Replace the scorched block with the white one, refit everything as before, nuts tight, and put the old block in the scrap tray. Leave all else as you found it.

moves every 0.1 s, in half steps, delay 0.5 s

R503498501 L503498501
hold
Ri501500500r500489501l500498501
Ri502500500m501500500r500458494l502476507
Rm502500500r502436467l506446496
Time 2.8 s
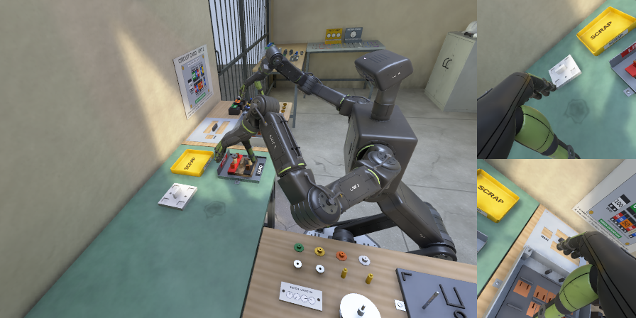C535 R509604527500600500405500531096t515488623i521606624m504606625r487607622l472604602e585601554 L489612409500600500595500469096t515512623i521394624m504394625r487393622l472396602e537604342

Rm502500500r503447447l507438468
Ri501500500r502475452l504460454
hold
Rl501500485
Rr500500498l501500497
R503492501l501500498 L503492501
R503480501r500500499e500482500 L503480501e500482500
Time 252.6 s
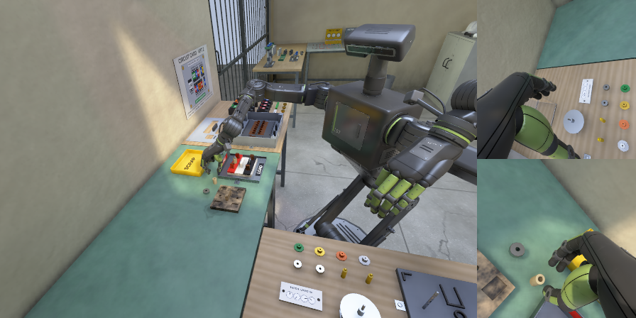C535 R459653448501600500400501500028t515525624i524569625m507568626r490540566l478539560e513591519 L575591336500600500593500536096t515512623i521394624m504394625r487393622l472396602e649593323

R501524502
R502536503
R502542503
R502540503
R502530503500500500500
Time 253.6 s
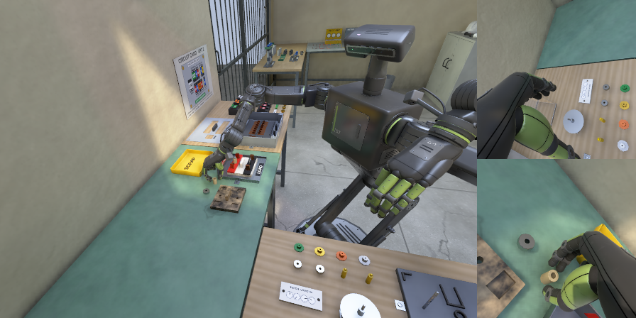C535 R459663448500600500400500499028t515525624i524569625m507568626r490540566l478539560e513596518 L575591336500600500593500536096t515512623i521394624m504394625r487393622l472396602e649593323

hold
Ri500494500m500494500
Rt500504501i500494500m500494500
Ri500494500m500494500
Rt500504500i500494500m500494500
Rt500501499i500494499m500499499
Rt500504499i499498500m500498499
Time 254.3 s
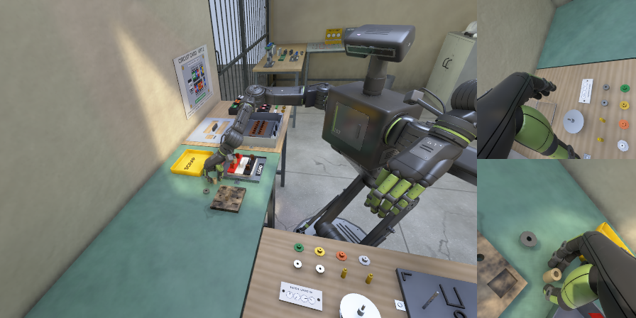C535 R459665448500600500400500499022t515528624i524565626m507564626r490540566l478539560e513598518 L575591336500600500593500536096t515512623i521394624m504394625r487393622l472396602e649593323

Rt501510498i499498499m499496498r500500499l501500499
Rt501515496i499496498m499494497r500500497l501500497
R501494502t501512497m499494498
R501478502i499494498r500500497
R501458502m500495498r500500497l500500498
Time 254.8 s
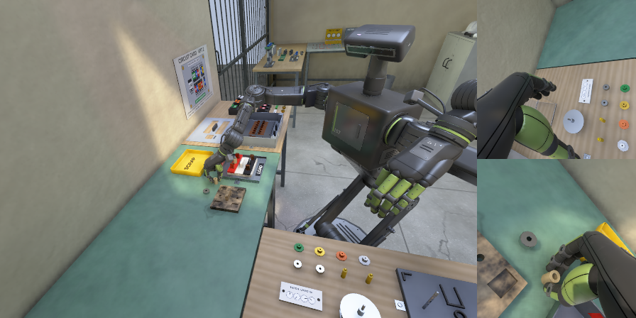C535 R459665448500600500400500499014t515529625i524558626m507558626r490540566l478539560e513598518 L575591336500600500593500536096t515512623i521394624m504394625r487393622l472396602e649593323

R500446504l500500498e502470503
R506440506e503466505
R527436516500506500500r500500497l501501498e508466521
R552440527500512500500e512466530
R572450538499516498500l500501498
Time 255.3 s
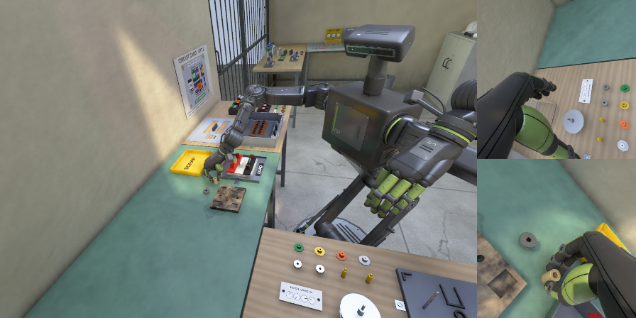C535 R459664447500600500400500499011t515532624i524559626m506557626r490540563l479539557e513597518 L575591336500600500593500536096t515512623i521394624m504394625r487393622l472396602e649594323

R587462545499516498500t500512497i498493498m500495498r500501498l500500498
R593472548500516500500t500513496i498492497m500494497l500500498
R594480550502516499500t501514496l500501498
R594488550501516497500r499501499e520488540
R592496547499516498500e518490533
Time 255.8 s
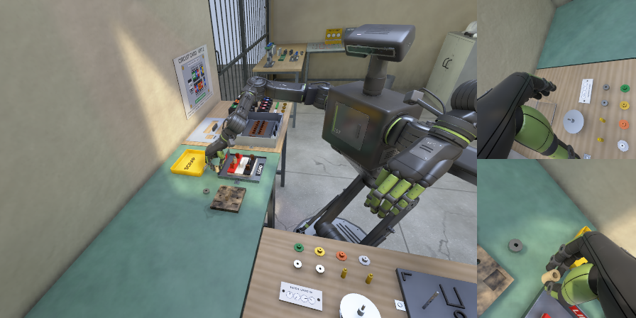C535 R465648450500600500400500503011t515532625i524558626m506557625r491540559l479540554e515588523 L575591336500600500593500536096t515512623i521394624m504394625r487393622l472396602e649593323

R574510536500516500500r499501499
R551520525502516499500
R526520515501510497500
R509514506
R501510502
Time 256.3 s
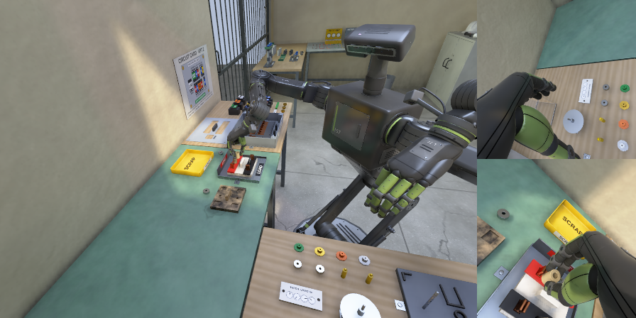C535 R490641463500600500402500519010t515532625i524558625m506557625r490541557l479541551e520584535 L575591337500600500593500536096t515512623i521394624m504394625r487393622l472396602e649593323

R501506502t501510497i499494498m500496498r500501499
R501502502
hold
Rr500501500
hold
